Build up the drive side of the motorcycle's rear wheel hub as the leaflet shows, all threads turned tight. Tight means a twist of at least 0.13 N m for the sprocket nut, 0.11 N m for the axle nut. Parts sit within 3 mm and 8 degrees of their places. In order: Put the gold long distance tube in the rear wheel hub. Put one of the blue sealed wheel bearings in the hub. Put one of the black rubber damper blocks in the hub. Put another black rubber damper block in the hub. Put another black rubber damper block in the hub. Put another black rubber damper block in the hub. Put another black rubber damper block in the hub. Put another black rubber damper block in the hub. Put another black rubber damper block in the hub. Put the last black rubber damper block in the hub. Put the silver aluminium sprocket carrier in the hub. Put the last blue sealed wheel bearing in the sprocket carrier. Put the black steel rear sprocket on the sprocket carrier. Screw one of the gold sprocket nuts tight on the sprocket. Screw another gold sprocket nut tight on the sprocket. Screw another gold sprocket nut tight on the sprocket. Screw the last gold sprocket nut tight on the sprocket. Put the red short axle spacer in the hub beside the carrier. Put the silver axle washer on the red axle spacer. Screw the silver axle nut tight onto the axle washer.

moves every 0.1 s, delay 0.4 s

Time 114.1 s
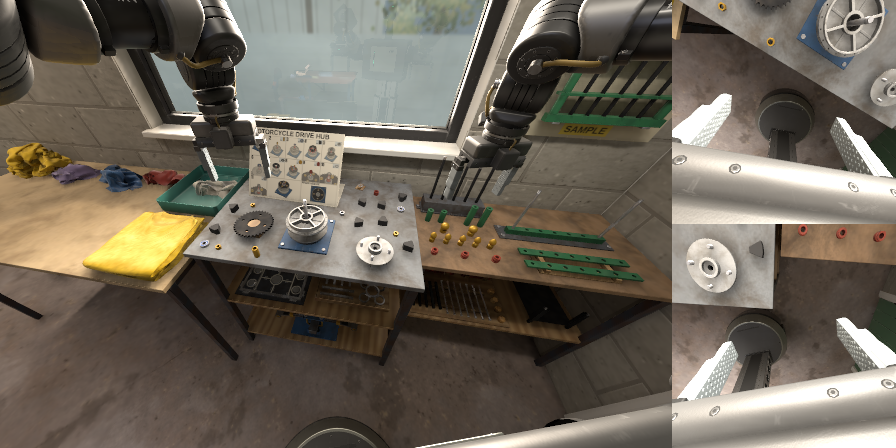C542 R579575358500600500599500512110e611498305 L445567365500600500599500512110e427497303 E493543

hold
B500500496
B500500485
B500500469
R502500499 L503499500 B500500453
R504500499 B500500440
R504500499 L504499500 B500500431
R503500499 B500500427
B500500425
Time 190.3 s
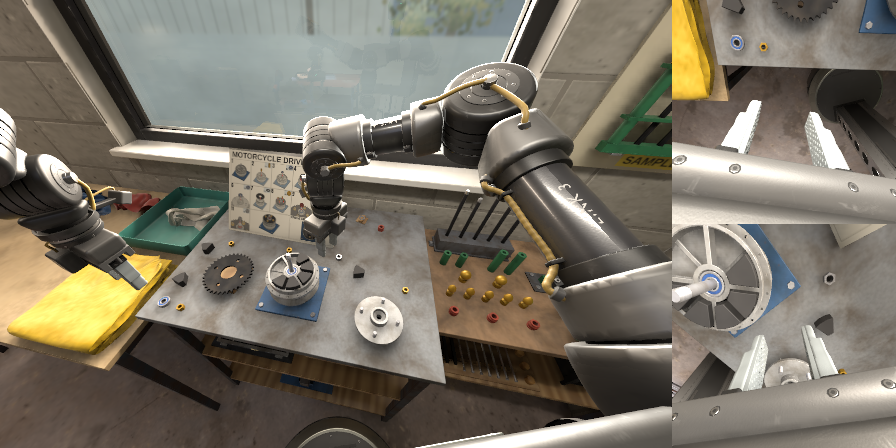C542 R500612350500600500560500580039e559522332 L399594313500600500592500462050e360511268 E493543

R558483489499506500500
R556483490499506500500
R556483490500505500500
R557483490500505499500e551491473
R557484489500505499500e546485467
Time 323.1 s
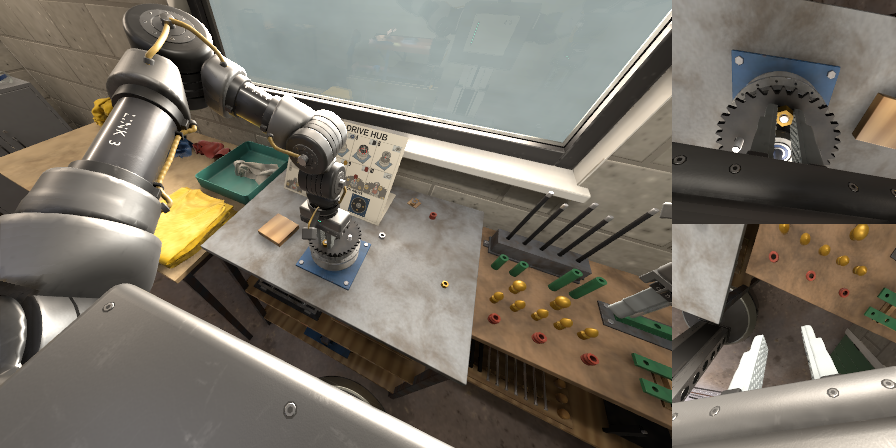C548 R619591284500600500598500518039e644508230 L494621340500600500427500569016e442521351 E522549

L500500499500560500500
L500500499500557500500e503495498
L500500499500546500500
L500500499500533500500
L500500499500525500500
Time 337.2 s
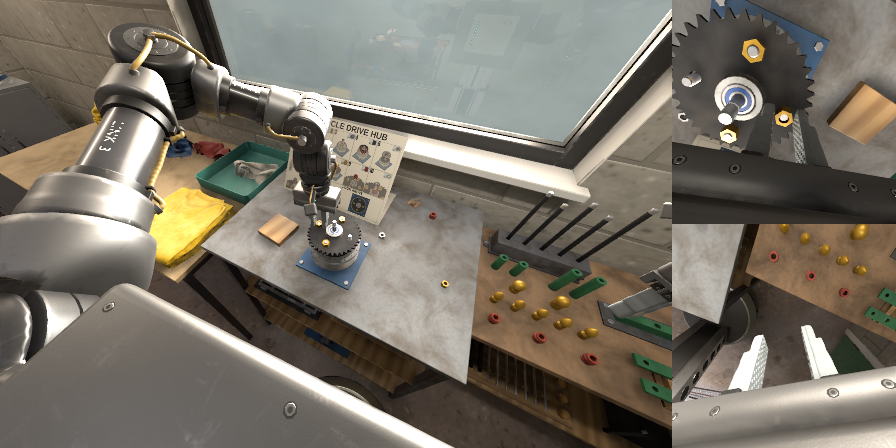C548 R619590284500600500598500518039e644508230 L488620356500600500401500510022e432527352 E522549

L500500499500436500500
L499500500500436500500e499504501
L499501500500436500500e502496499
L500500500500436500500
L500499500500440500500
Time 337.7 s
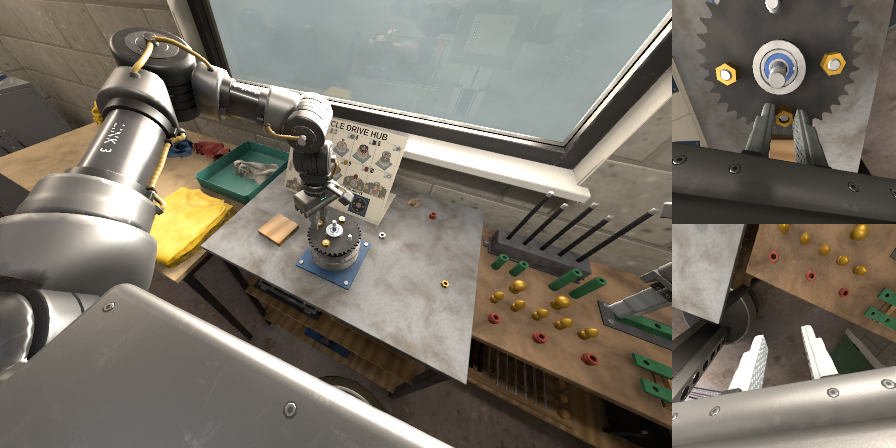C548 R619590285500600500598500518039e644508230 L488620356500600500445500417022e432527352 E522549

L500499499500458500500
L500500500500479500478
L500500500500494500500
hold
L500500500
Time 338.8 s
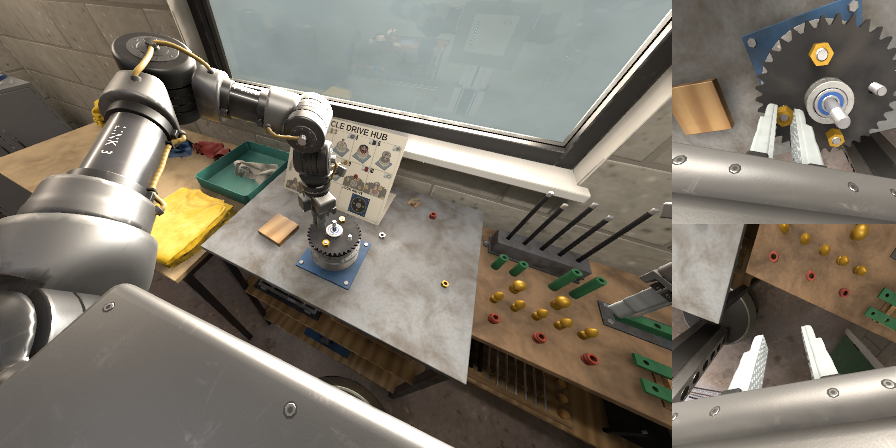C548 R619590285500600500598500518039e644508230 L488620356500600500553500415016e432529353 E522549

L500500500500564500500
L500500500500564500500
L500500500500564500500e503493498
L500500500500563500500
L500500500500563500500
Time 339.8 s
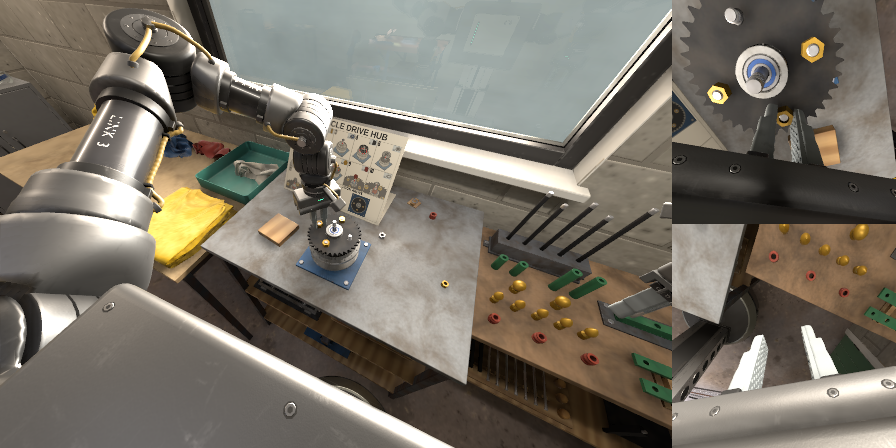C548 R619590284500600500598500518039e644508230 L488620356500600500402500479016e435522351 E522549

L499500500500564500500
L499500500500563500500
L499500500500564500500
L499500500500564500500e499502500
L499500500500564500500e497505501
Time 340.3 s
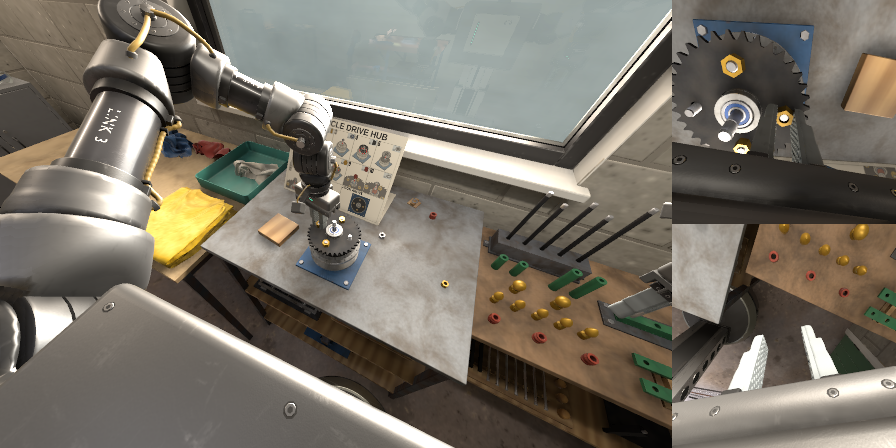C548 R619591285500600500598500518039e644508230 L488620356500600500436500577016e435519350 E522549

L499500500500564500500
L499500500500564500500
L499500500500563500500
L499500500500564500500
L499500500500560500500e506491497
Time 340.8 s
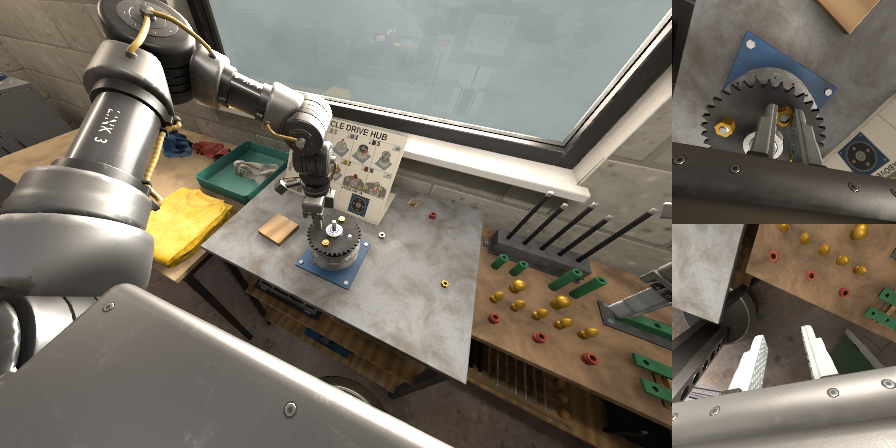C548 R619590284500600500598500518039e644508230 L488620356500600500548500588016e435519350 E522549

L499500500500542500500
L499500500500520500510
L499500500500506500506
hold
hold
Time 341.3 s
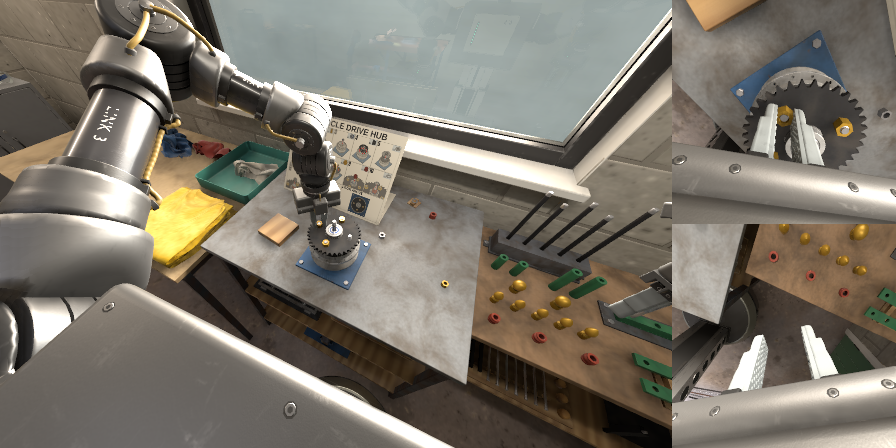C548 R619590285500600500598500518039e644508230 L488620356500600500600500509016e437516349 E522549

L500500500500496500500
L501500500500476500500
L501500500500453500500
L500500500500440500500
L500500500500436500500
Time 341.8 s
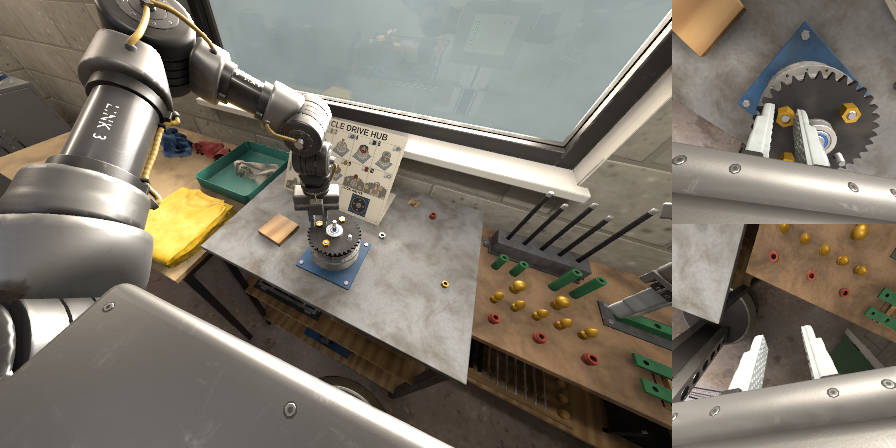C548 R619590284500600500598500518039e645508230 L488620356500600500600500504022e437516349 E522549

L500500500500436500500e498506502
L500500500500435500500
L500500500500436500500
L500500500500436500500
L500499500500436500500e498505501
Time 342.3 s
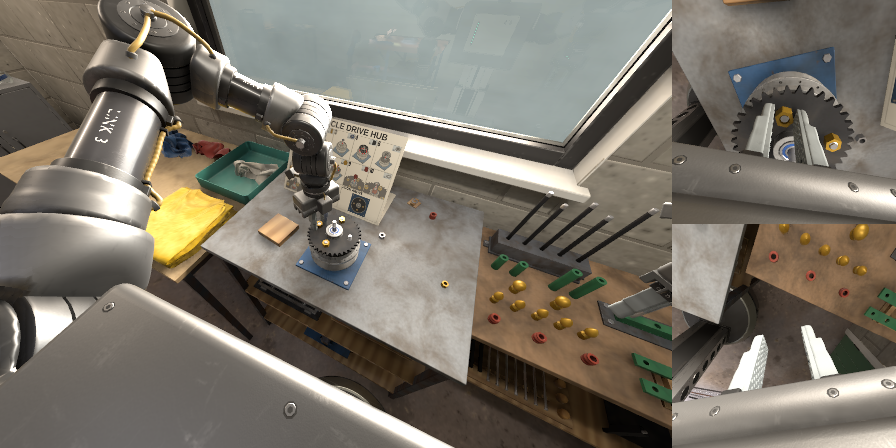C548 R619590284500600500598500518039e645508230 L488620356500600500556500583022e435520350 E522549

L499500500500436500500
L500500499500436500500
L500500499500436500500
L500500500500436500500e499504501
L499500500500437500500
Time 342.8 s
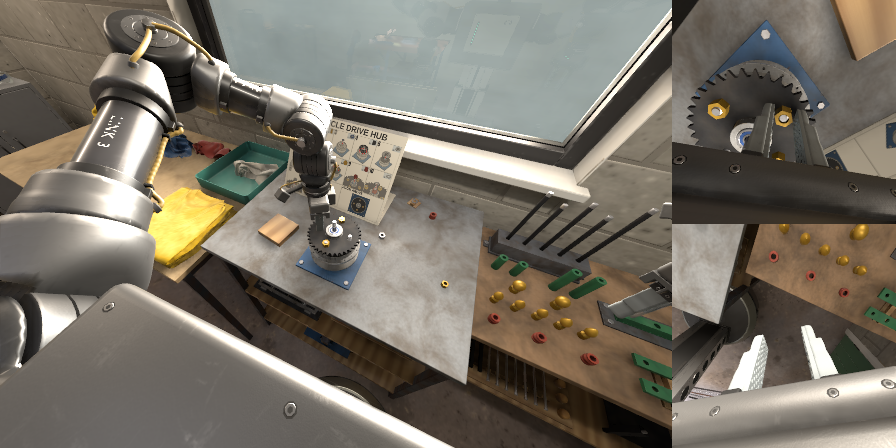C548 R619590284500600500598500518039e644508230 L488620356500600500452500588022e434523351 E522549

L500500500500437500500
L500500500500436500500
L500500500500436500500
L500500500500436500500e501499500
L500500500500436500500e503494499
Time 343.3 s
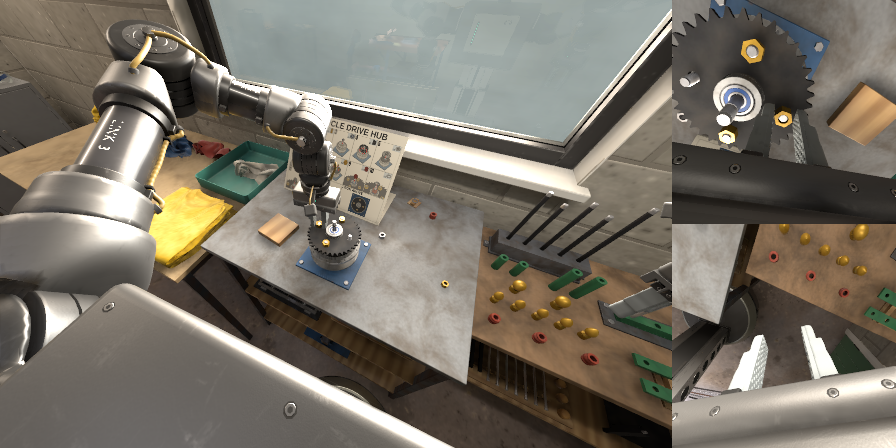C548 R619590284500600500598500518039e644508230 L488620356500600500401500510022e432526352 E522549

L500499500500436501500
L500500499500436500500e499504501
L500500500500435500500
L499500500500436500500e500496499
L500500500500439500500e503492498
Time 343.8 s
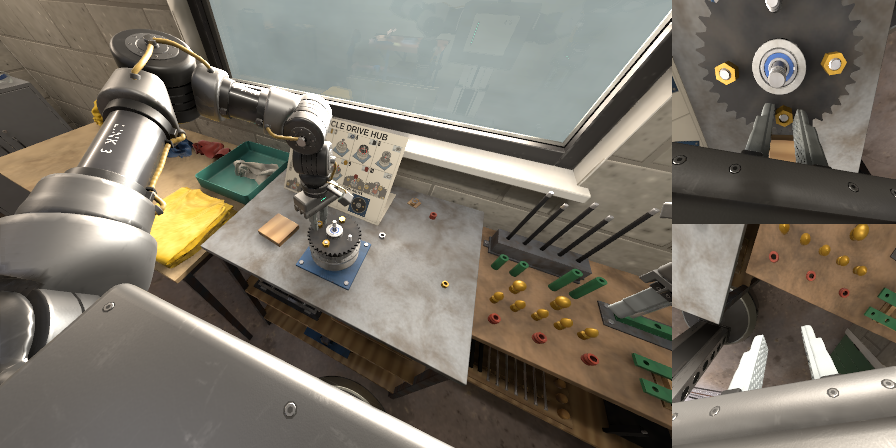C548 R619591284500600500598500518039e644508230 L488620356500600500444500417022e432527352 E522549

L500500500500459500500
L500500499500480500478
L500499500500494500500
hold
L500500500
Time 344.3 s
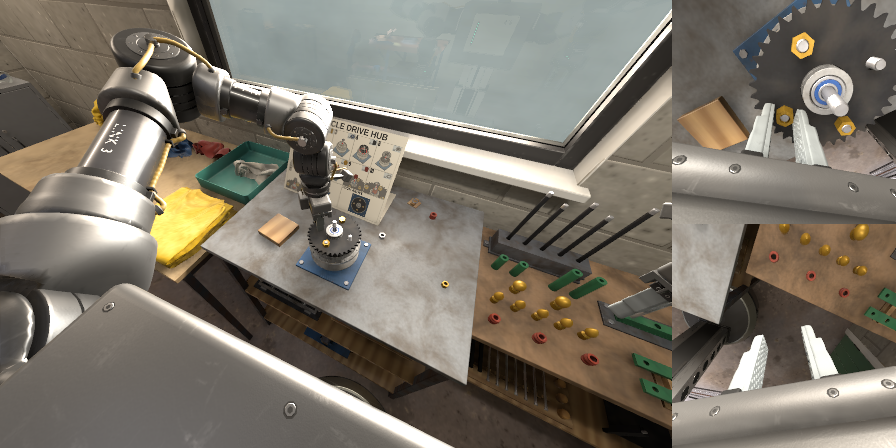C548 R619590284500600500598500518039e644508230 L489620356500600500545500411022e433527352 E522549

hold
hold
hold
hold
L500500500500524500500
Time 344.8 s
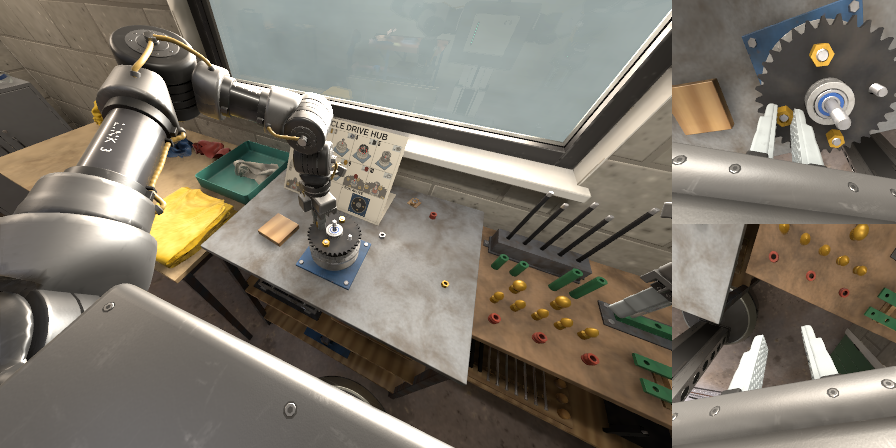C548 R619590284500600500598500518039e644508230 L488620356500600500553500416016e433527352 E522549

L500500500500548500500
L500500500500563500500e501494499
L500500500500565500500
L500500500500565500500e503491498
L500500500500564500500
L500500500500564500500
L500500500500564500500e503493498
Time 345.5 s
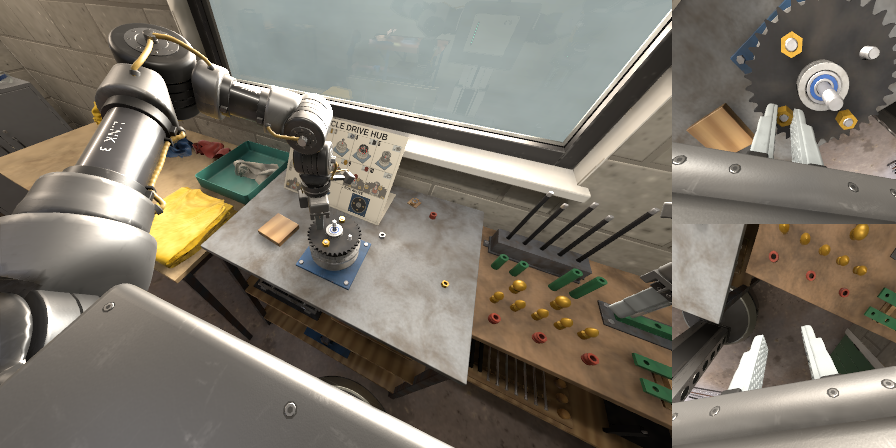C548 R619590285500600500598500518039e644508230 L488620356500600500495500400016e433525352 E522549

L500500500500565500500
L500500500500564501500
L500500500500564501500e506490497
L500500500500565500500
L500500500500564500500e501498499
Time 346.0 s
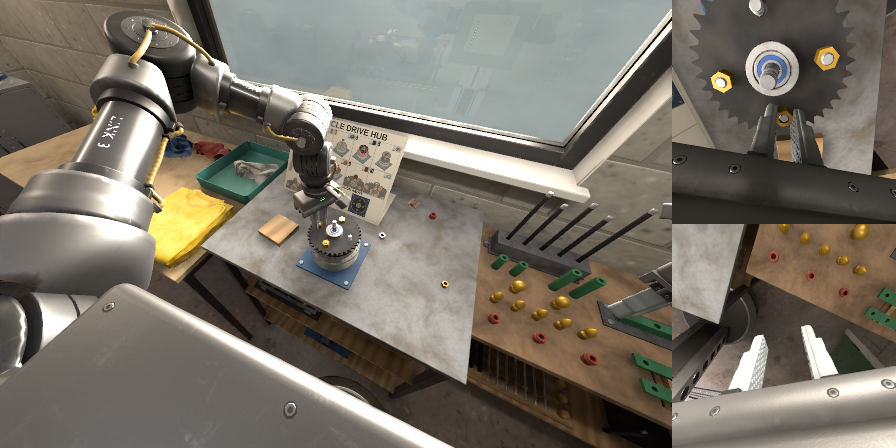C548 R619591284500600500598500518039e645508230 L489620356500600500409500459016e434522351 E522549

L499500500500564500500
L499500500500564500500
L499500500500565500500
L499500500500564501500e498505502
L499500500500564501500
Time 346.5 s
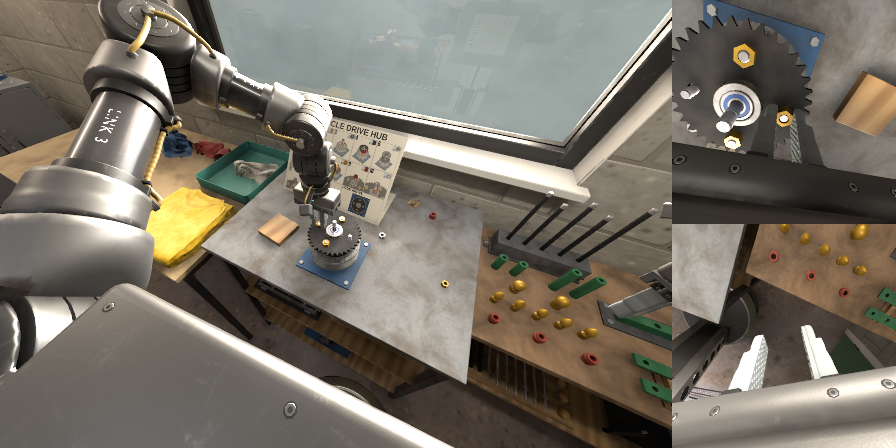C548 R619590284500600500598500518039e644508230 L488620356500600500421500561016e435519350 E522549

L499500500500565500500
L500500500500564500500
L500500500500564500500e500501500
L500500500500565500500
L499500500500565500500
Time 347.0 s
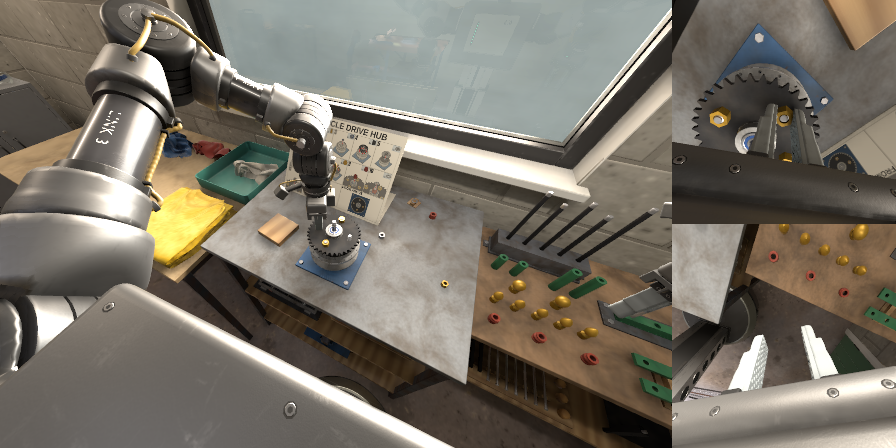C548 R619590284500600500598500518039e644508230 L488620356500600500518500598016e435520350 E522549

L499500500500561500500
L499500500500541501500
L499500500500520501510
L500500500500506500506
hold
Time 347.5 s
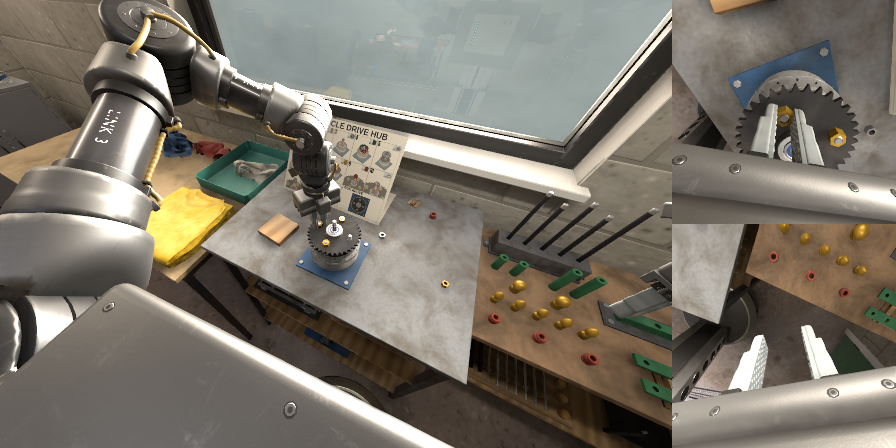C548 R619590284500600500598500518039e644508230 L488620356500600500595500530016e436519350 E522549

hold
L500500500500496500500
L500500500500476500500
L500500500500453500500
L500500500500439500500e498506502
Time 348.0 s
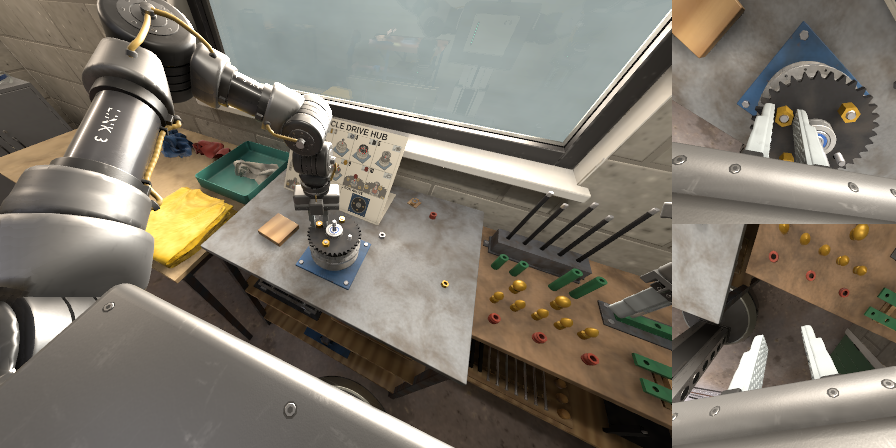C548 R619590284500600500598500518039e644508230 L488620356500600500600500503022e436518350 E522549

L499500500500436500500
L500500500500436500500
L500500500500437500500
L500500500500436500500e498506502
L499500500500436500500
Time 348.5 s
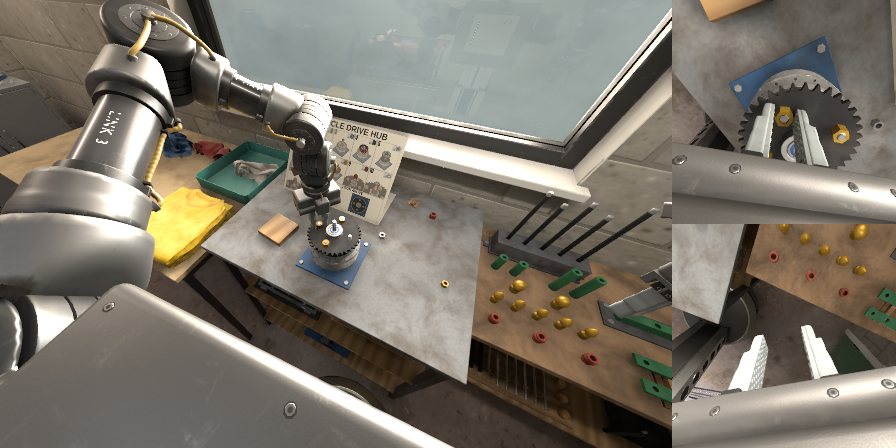C548 R619590284500600500598500518039e644508230 L489620356500600500580500561022e435521351 E522549

L500500500500436500500
L500500499500436500500
L500500499500436500500e499505501
L500500500500436500500
L500500500500436500500
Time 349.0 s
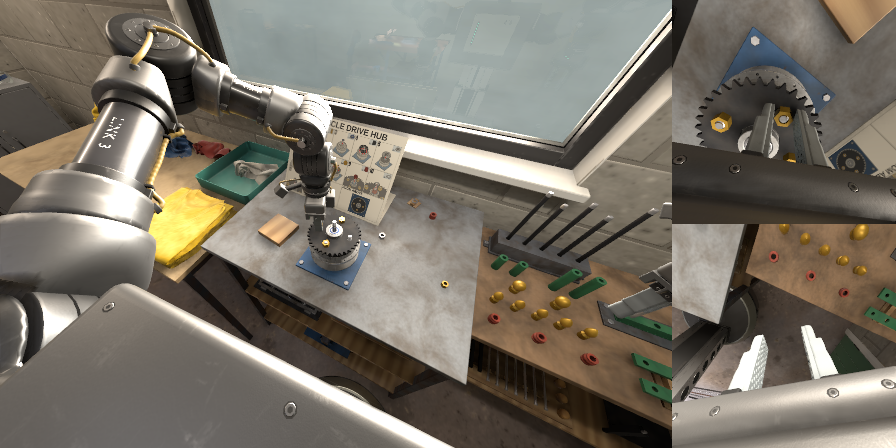C548 R619591284500600500598500518039e644508230 L488621356500600500483500599022e433525352 E522549

L500500500500436500500
L499500500500435500500e498506501
L500500500500435500500e502495499
L500500500500436500500
L500499500500436501500e502498500
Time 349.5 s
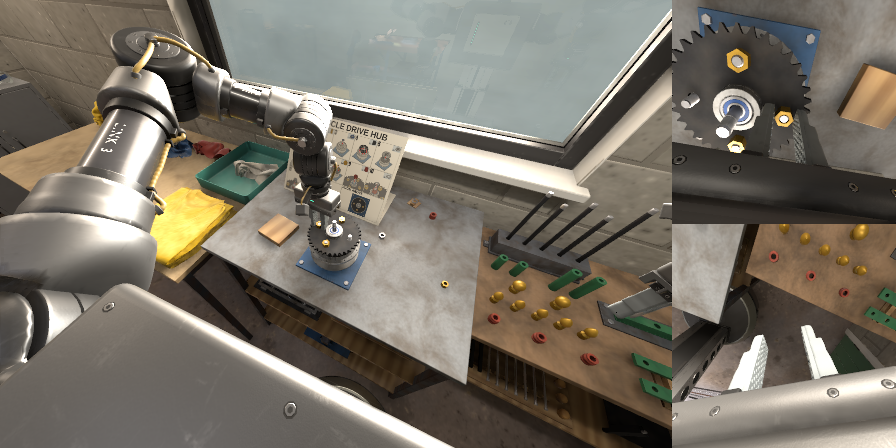C548 R619591284500600500598500518039e644508230 L488621356500600500402500522022e432529353 E522549

L500500499500436500500
L500500500500436500500e501497499
L500500500500435500500e501496499
L500499500500436500500
L500499499500436500500e498504501
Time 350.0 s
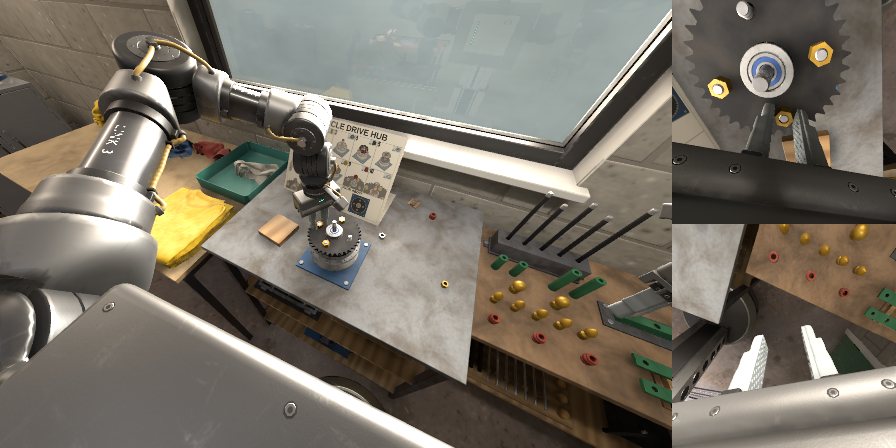C548 R619591285500600500598500518039e644508230 L488621356500600500428500431022e432529353 E522549

L499500500500440500500
L500500501500459500500
L500501500500480500478
hold
hold
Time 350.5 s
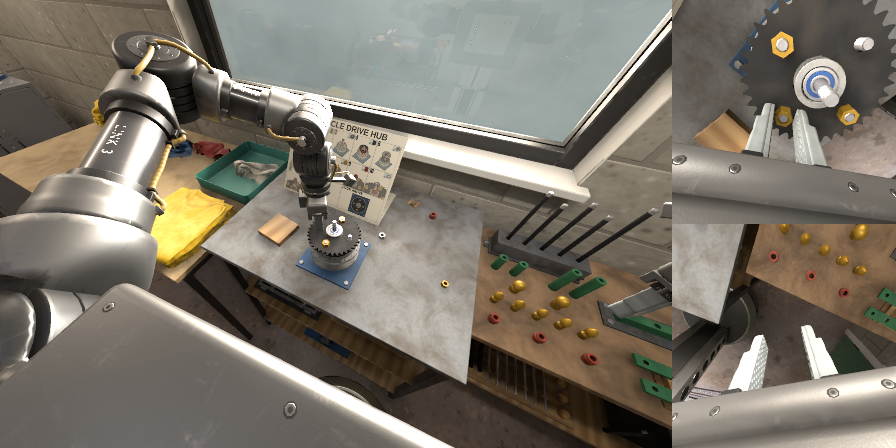C548 R619590285500600500598500518039e644508230 L488620356500600500528500404022e432529353 E522549

L500499500
hold
hold
hold
hold
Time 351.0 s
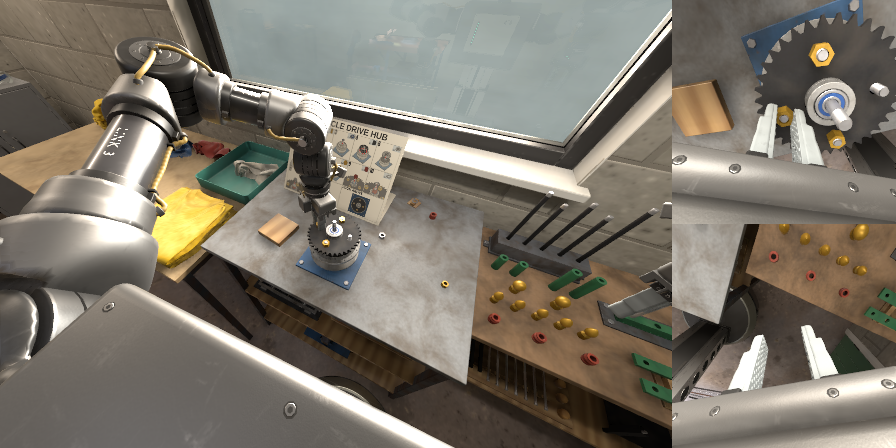C548 R619591284500600500598500518039e644508230 L488620356500600500553500415016e432530353 E522549

hold
L500498501
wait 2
L500498500500524500500e501495499
L500499500500548500500
L500499500500562500500e503490498
L500499500500563500500
L500499500500564500500
L500499500500563500500e502492498
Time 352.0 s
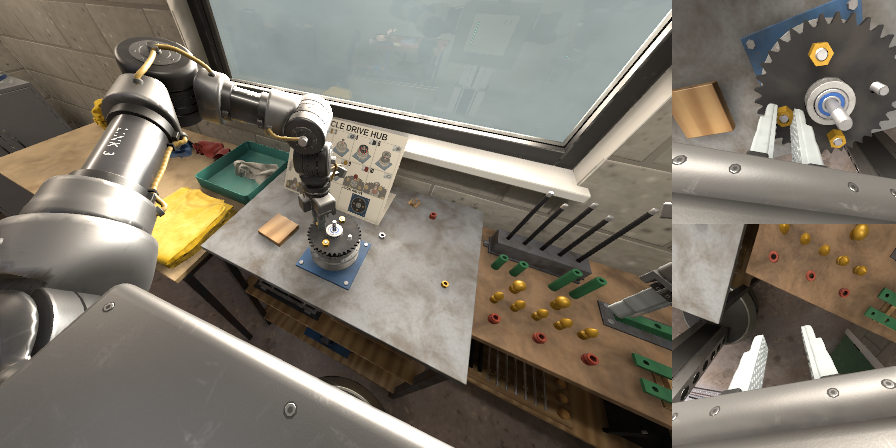C548 R619590284500600500598500518039e644508230 L488620356500600500535500406016e432529353 E522549

L500499500500564500500
L500499500500564500500
L500499500500564500500e503492498
L500499500500563500500
L500499499500564500500
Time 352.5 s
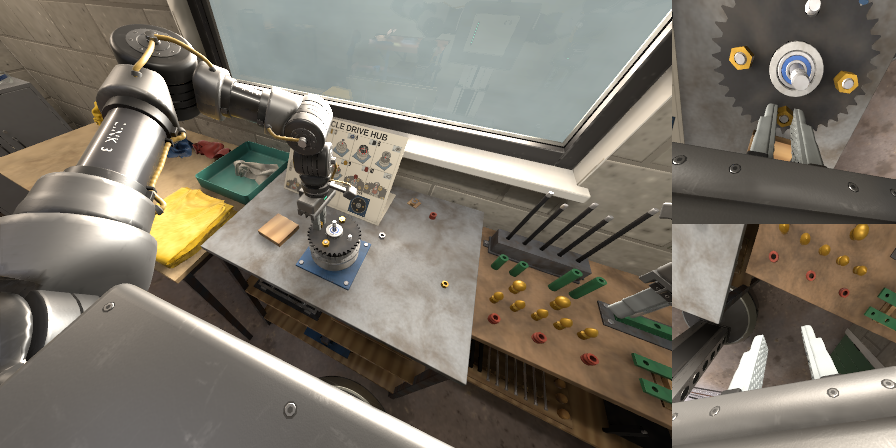C548 R619591284500600500598500518039e644508230 L489621356500600500427500432016e434525352 E522549

L500499499500564500500e503491497
L499499499500564500500
L499499500500563500500
L499499500500564500500
L499499500500563500500e500500500
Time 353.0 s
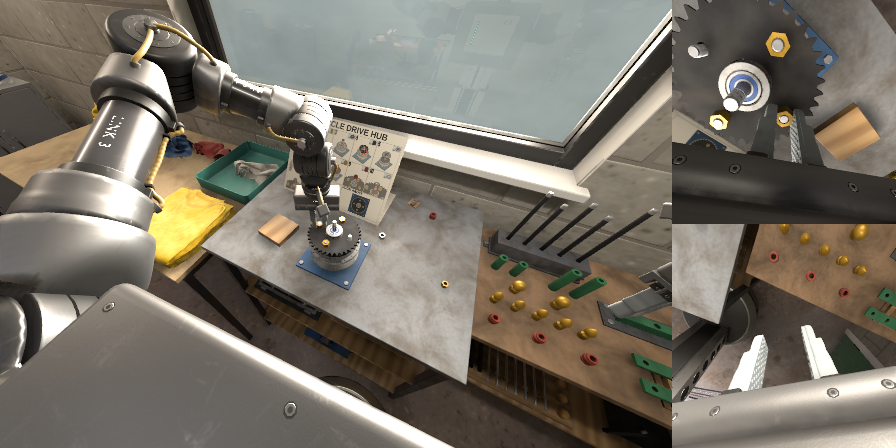C548 R619591284500600500598500518039e644508230 L489621356500600500403500523016e435522351 E522549

L499499500500564500500
L499499500500564500500
L499499500500564500500e500499500
L499499500500564500500e499502501
L499499500500563500500
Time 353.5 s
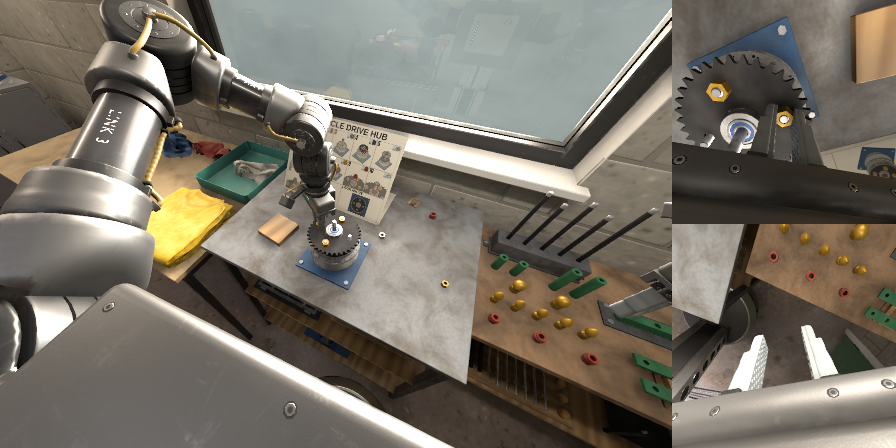C548 R619590284500600500598500518039e644508230 L488620356500600500473500596016e435520350 E522549

L499499500500564500500
L499499500500564500500
L499499500500561500500
L499498500500542500500
L500498500500520500510
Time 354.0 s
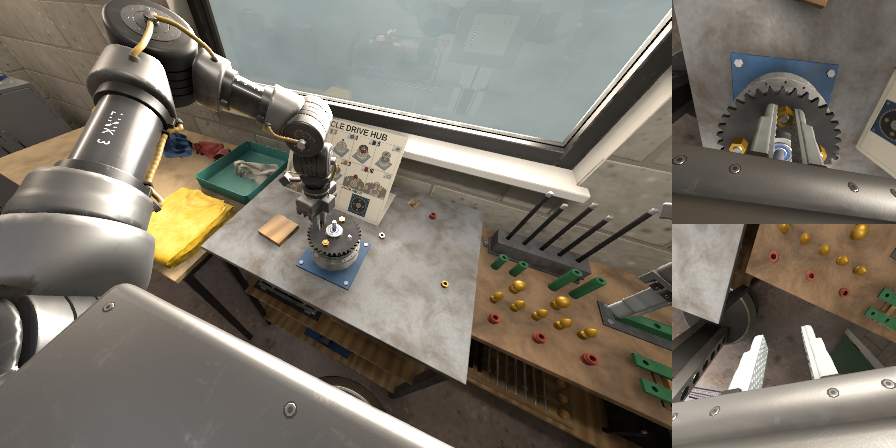C548 R619591284500600500598500518039e644508230 L488621356500600500572500569016e436520350 E522549

L500498500500506500506
hold
hold
L499500500500496500500
L499501500500476500500
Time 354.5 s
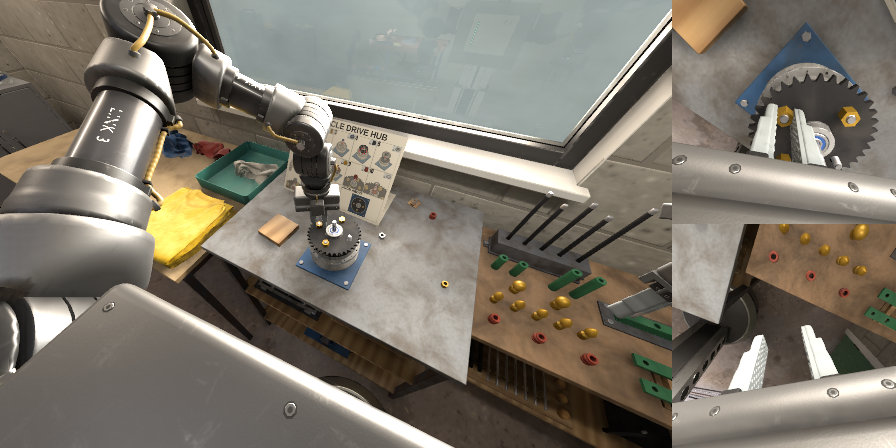C548 R619591284500600500598500518039e644508230 L488621356500600500600500505017e437518350 E522549

L500501500500454500500e499504501
L500500500500439500500
L500499500500437500500
L500500499500436500500
L500501499500436500500e498507502
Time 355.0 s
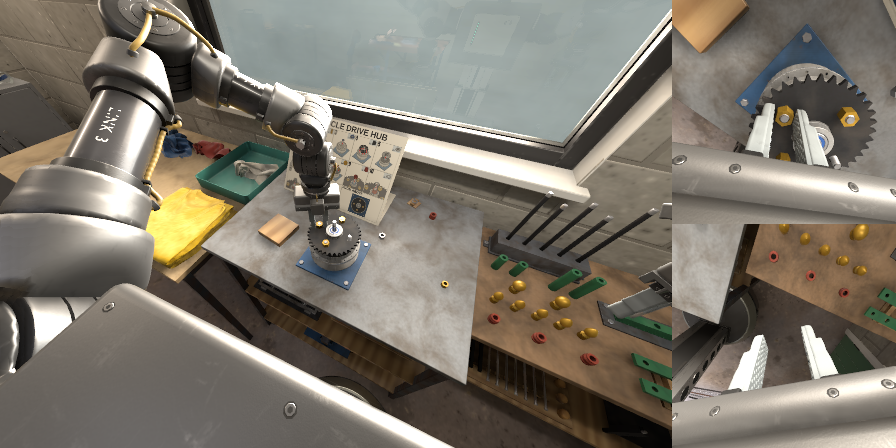C548 R619591284500600500598500518039e644508230 L488621356500600500597500524022e436519350 E522549

L500500500500437500500
L500499500500436500500
L500500500500435500500
L500500500501436500500e497507502
L500500500501436500500
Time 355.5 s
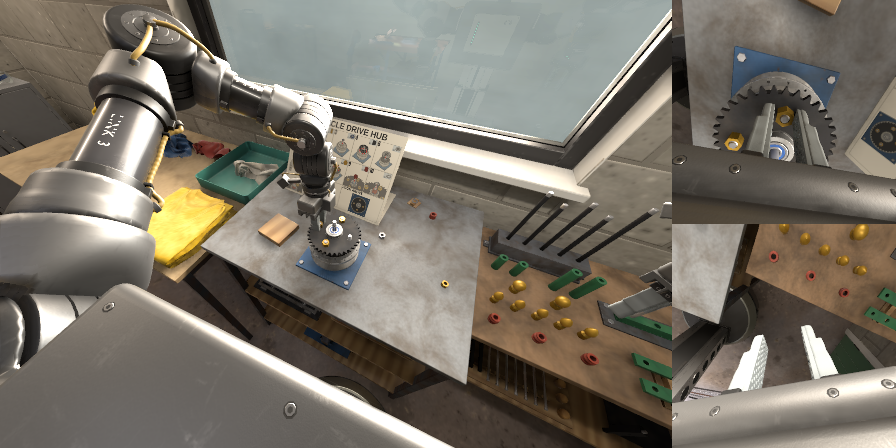C548 R619590284500600500598500518039e644508230 L488621356500600500525500597022e435522351 E522549

L500500500500437500500e499504501
L500500500500436500500
L500500500500436500500
L500500499500435500500
L499500500500435500500e498506501
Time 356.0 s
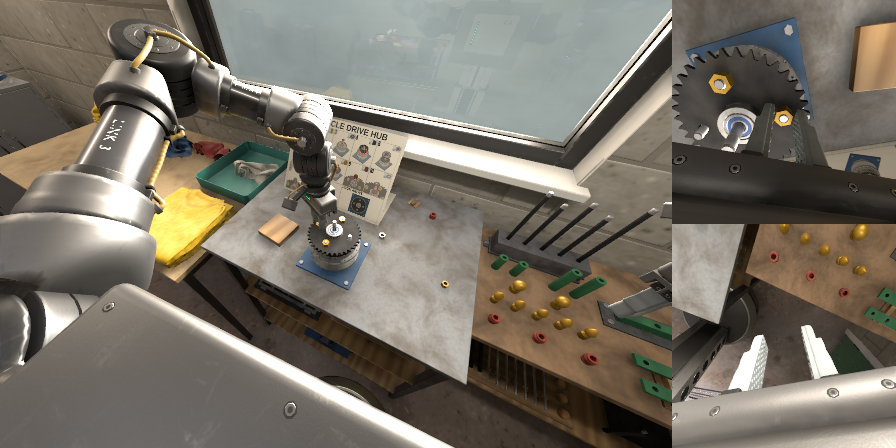C548 R619590284500600500598500518039e644508230 L488620356500600500426500567022e433526352 E522549

L500500500500436500500e501496499
L500500500500436500500e501494499
L500499500500437500500
L500500500500436500500
L500500500500436500500e500500500
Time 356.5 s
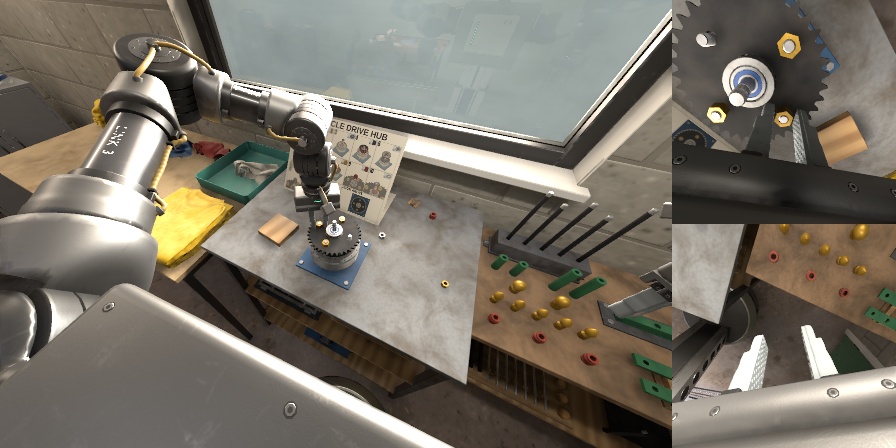C548 R619590284500600500598500518039e644508230 L488620356500600500410500455022e432528352 E522549

L500500500500436500500e504492498
L500500500500436500500
L500499499500439500500
L500500499500459500500
L499500500500480500478
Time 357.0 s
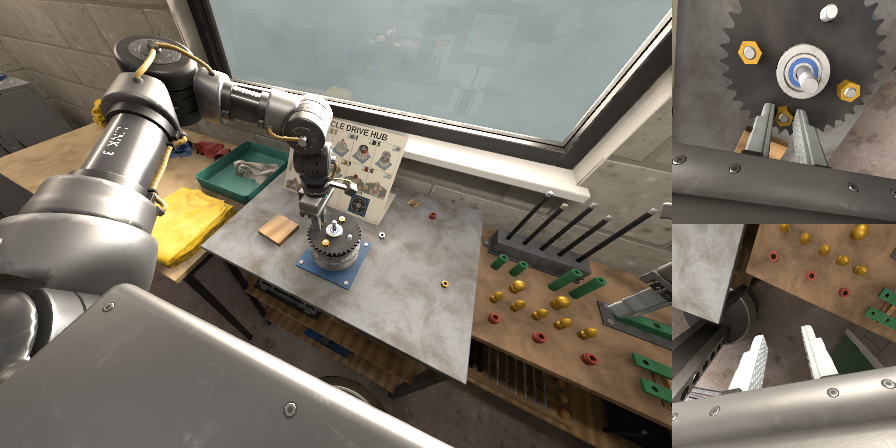C548 R619591284500600500598500518039e645508230 L489621356500600500486500401022e433527352 E522549

hold
hold
hold
hold
hold
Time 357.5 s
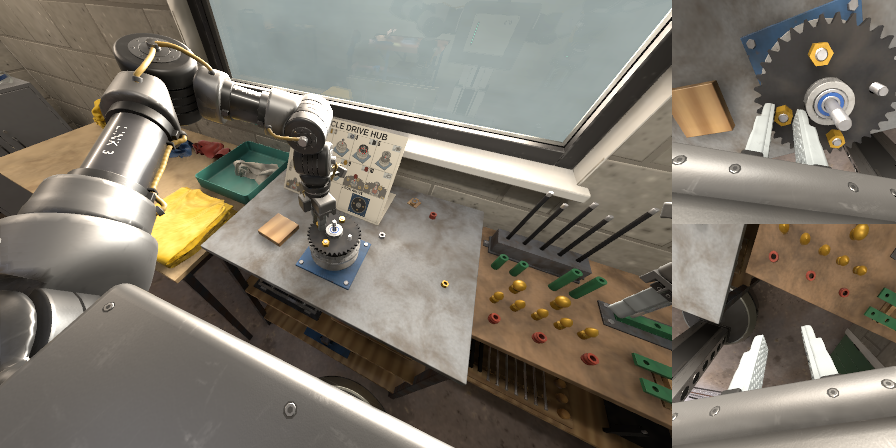C548 R619590284500600500598500518039e644508230 L488620356500600500554500416022e432529353 E522549

L500500500500523500500e502495499
L500500500500545500500
L500500500500559500500
L500500500500560500500e504492498
L500500499500561500500
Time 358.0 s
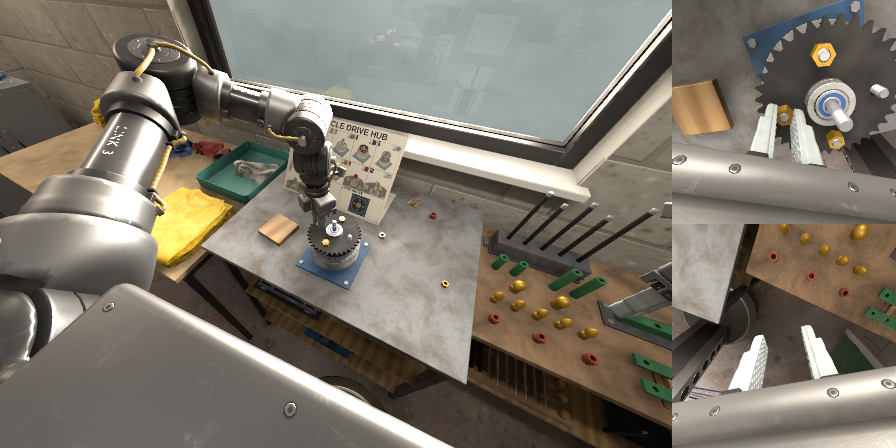C548 R619590284500600500598500518039e644508230 L488620356500600500547500412016e432528353 E522549

L500500499500560500500
L500500499500560500500
L500500499500561500500e504492498
L500500499500560500500
L500500498500561500500
